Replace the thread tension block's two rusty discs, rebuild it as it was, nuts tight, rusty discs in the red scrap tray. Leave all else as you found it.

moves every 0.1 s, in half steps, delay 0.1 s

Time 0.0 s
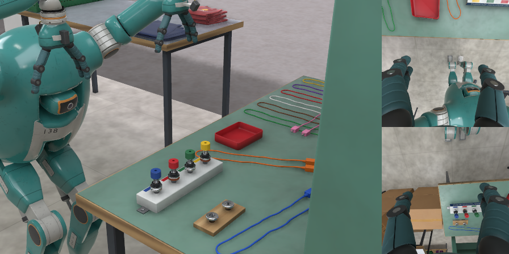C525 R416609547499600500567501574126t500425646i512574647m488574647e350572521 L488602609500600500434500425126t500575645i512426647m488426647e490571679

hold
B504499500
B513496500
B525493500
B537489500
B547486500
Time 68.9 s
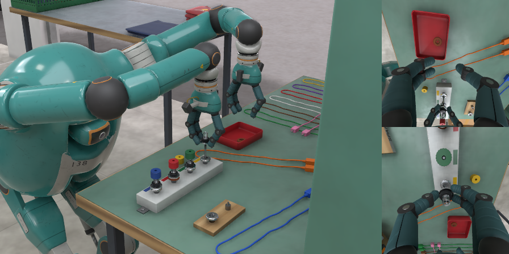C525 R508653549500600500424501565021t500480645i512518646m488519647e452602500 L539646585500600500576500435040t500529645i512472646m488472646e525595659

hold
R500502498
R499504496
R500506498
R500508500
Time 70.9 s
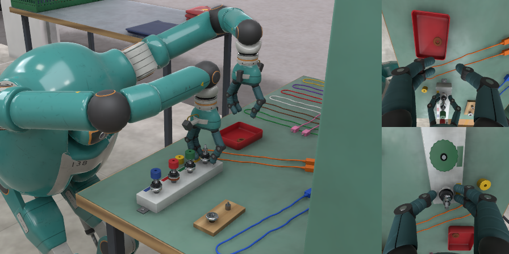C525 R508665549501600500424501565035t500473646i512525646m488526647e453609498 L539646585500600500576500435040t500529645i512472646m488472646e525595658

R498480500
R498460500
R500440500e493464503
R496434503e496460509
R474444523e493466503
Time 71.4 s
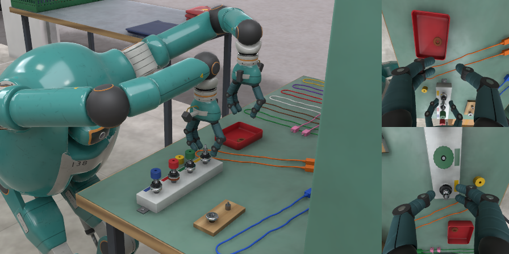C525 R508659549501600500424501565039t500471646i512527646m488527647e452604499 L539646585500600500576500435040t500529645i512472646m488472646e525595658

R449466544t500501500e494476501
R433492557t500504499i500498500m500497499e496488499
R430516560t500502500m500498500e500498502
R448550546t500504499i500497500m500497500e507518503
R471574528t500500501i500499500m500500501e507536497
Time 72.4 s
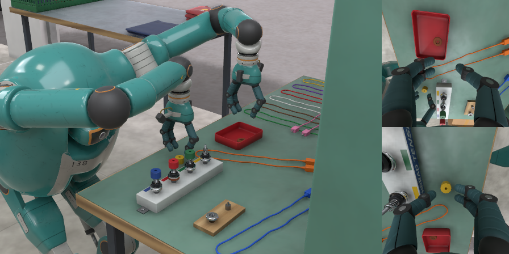C525 R491666564500600500424500566035t500473645i512525646m488526647e453607499 L539646585500600500576500435040t500529645i512472646m488472646e525595658

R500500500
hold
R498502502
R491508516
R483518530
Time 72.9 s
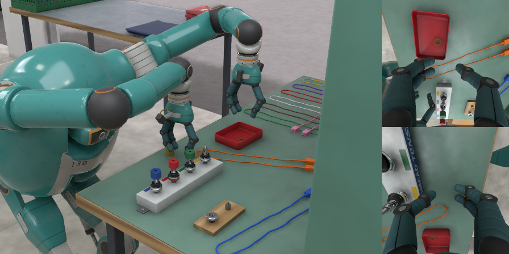C525 R491667564500600500424500565035t500473645i512525646m488526647e453607499 L539646585500600500576500435040t500529645i512472646m488472646e525595658

R486530525
R494536511t500504500i500497500m500495499
R498528502t500510500i500490501m500496501
Rt500505500m500501503
R498514500t500505500i500495500m500503504
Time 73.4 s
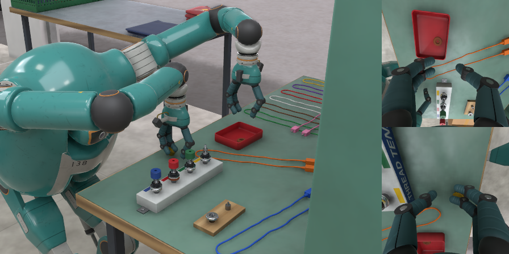C525 R488672568501600501425500566025t500476646i512523646m488514643e454610501 L539646585500600500576500435040t500529645i512472646m488472646e525595658

Rm500507504
Rt500508498i500496498m500501502
Rt500513496i500491497m500496499
Rt500516494i500488496m500491497
Ri500490497
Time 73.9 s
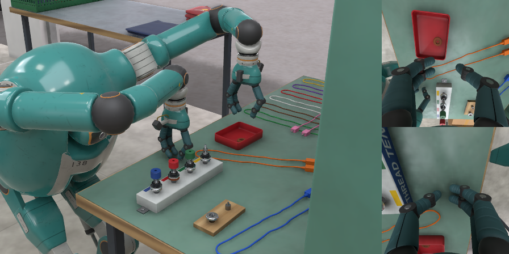C525 R488673568500600501424500566014t500484645i512516646m488514645e455611501 L539646585500600500576500435040t500529645i512472646m488472646e525595658

Rt500492503i500505502m500505502
hold
hold
hold
hold
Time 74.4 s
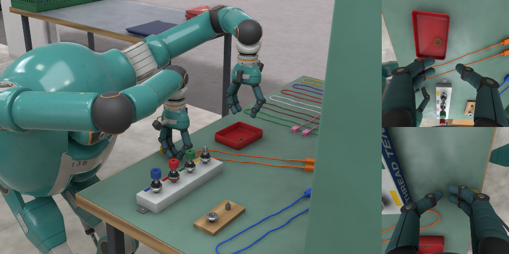C525 R488673568500600500424500565012t500485645i512514646m488514646e455611501 L539646585500600500576500435040t500529645i512472646m488472646e525595658

R500498500
R500486500
R500470500500498500500
R500450500500488500500
R500434498498476500500e495460505
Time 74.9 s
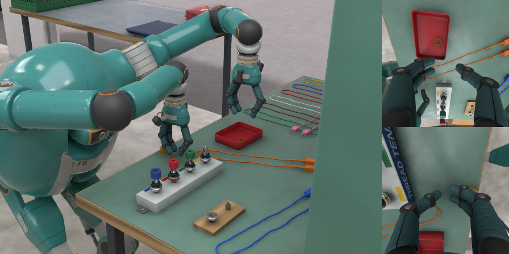C525 R488669569501600500423500564014t500484645i512515646m488515646e454609501 L539646585500600500576500435040t500529645i512472646m488472646e525595658

R503418495500466500500e493452505
R510412490500458500500
R528432474500452500500
R543456459500446500500
R553480447498444500500
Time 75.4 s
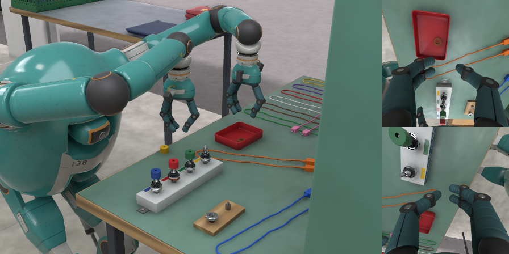C525 R491650566501600500407500536014t500484645i512515646m488515646e453600502 L539646585500600500576500435040t500529645i512472646m488472646e525595659

R561494444498444500500
R557500447500448500500
R550502452500454500500
R536510465500466498500e500502498
R523518479500478498500e502504500
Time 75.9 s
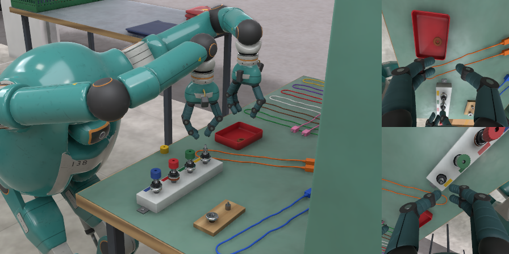C525 R507648551499600501401499486014t500484645i512515646m488515646e453603500 L539646585500600500576500435040t500529645i512472646m488472646e525595659

R512512490500488498500
R504506497
hold
hold
R490490512t500495500i500505500m500505500
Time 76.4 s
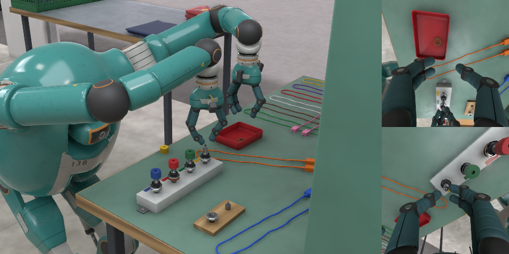C525 R509650549500600500402500478014t500484645i512515646m488515646e453603500 L539646585500600500576500435040t500529645i512472646m488472646e525595659

R476484525t500489500i500511500m500511500
R457488545
R442494562
R432498572e505490515
R427502577e506490519
